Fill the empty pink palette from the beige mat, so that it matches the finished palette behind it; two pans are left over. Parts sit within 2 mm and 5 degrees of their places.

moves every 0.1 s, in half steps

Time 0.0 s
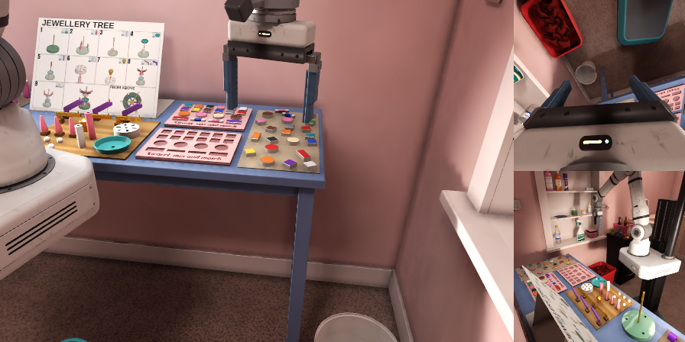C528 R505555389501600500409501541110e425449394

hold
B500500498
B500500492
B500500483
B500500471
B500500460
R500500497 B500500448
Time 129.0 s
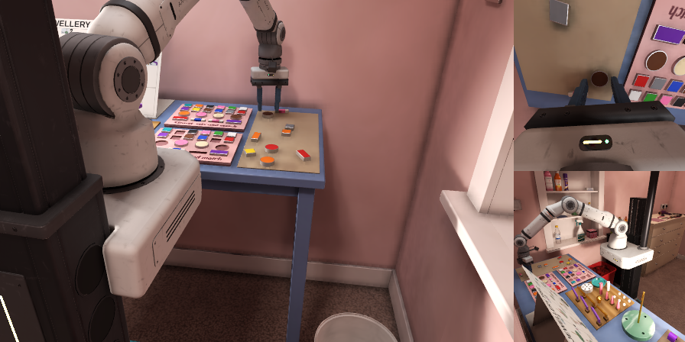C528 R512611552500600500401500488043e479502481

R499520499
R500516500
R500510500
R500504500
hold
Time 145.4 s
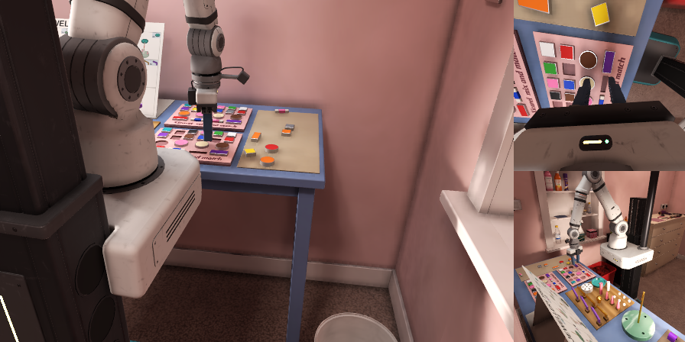C528 R474605482499600500509500400033e461460449

R609506495500480497500
R600510496499480499500
R582514495500482500500
R561514498500486500500
R535512499500490497500
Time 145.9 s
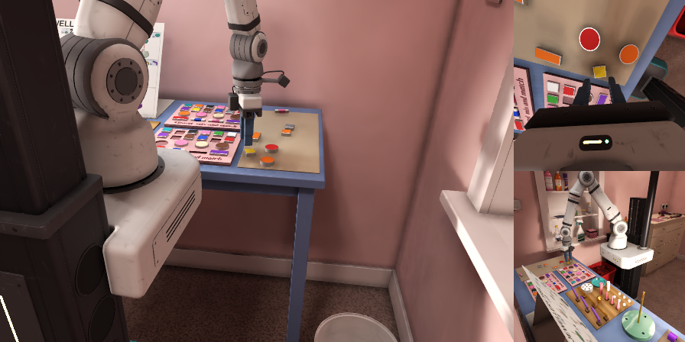C528 R497607481499600500524500403033e475464448

R516508501
hold
R501500499500500500500
hold
R500500500
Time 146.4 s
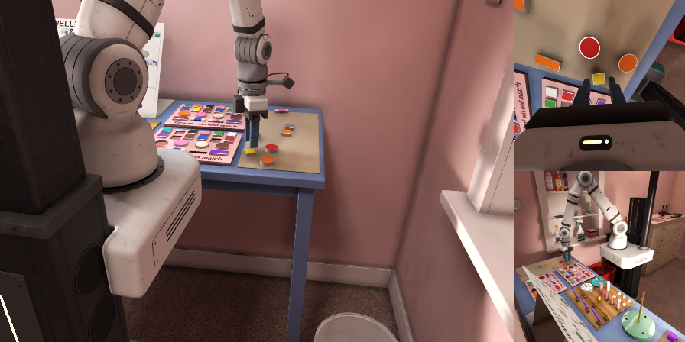C528 R499608481500600500526500404033e476465449

hold
hold
R497506500
R494514500
R494522500
R497524500
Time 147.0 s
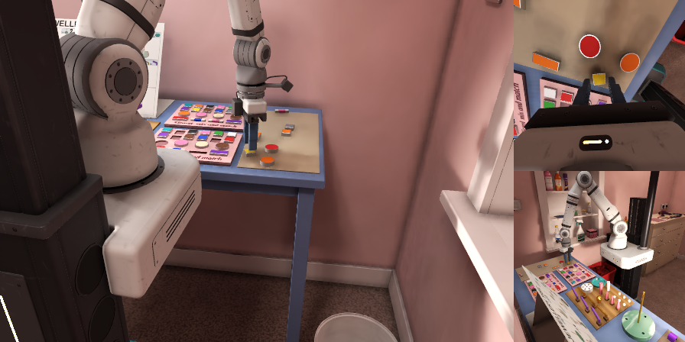C528 R498611481500600500526500404033e477467451

R500520500
R500516500
R500510500
hold
hold
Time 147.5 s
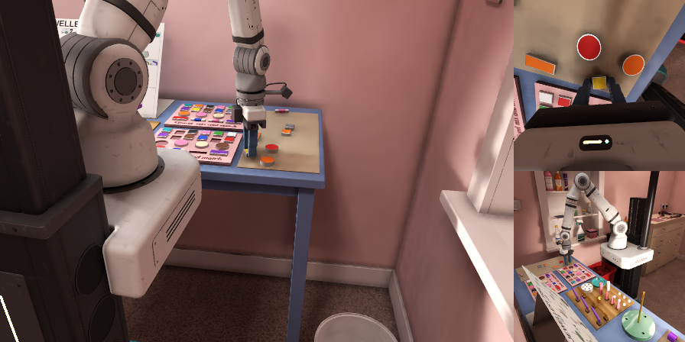C528 R498614481500600500526500404033e478469453

R500500500500500500487
hold
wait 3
R501500499500500500494
hold
hold
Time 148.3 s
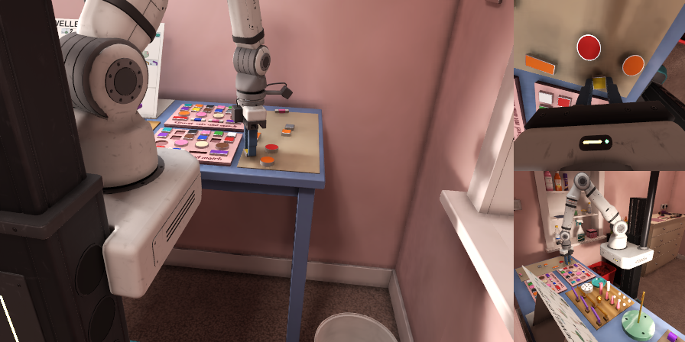C528 R498614481500600500526500404025e478469453

hold
R500490500
R497478500
R488466505500502500500
R474460511500506500500
R447462523500512500500
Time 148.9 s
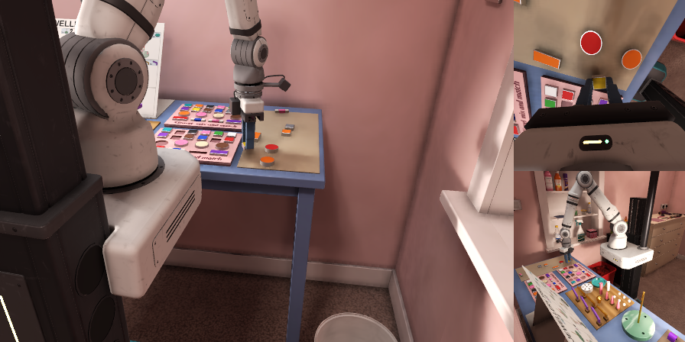C528 R496609482500600500525500403025e474465450

R422470533500516500500
R402484541500518500500
R394494547500520500500
R391500547501520501500
R391502547501520501500
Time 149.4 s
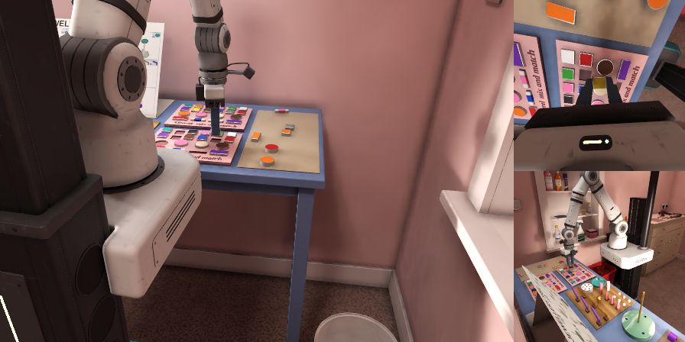C528 R473605492501600500509500400025e459462453

R394502547501518501500
R399502544499518501500
R416506537499520501500
R435510528500520500500
R460512518501516501500
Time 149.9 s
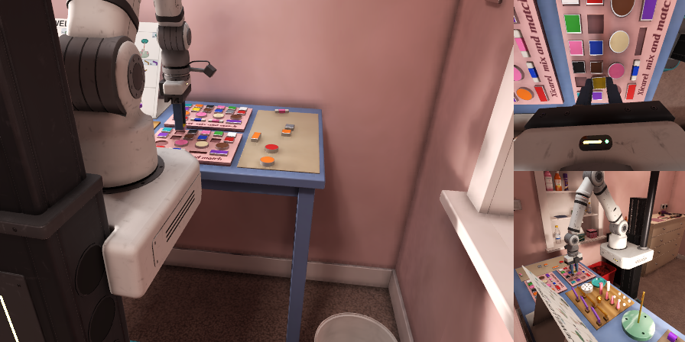C528 R450606502501600499493499400025e446465459

R478512510501512501500
R493510505501508501500
R497508503
R500506500500502500500
hold
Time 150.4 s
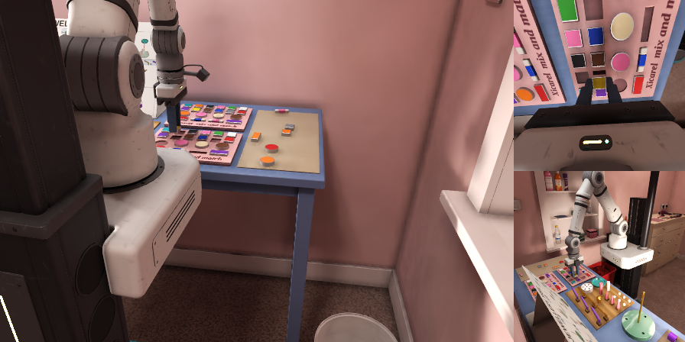C528 R447608503500600500486500401025e444466462

hold
R500498500
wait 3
R500504500
R500510500
R501514499
